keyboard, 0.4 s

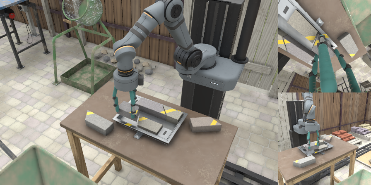R -65 758 840, 0 100 0, -53 0 -85, 80. Camera 853, -1 62 78, 100 2 0

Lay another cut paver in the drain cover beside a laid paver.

> f11 s1 q1 x9
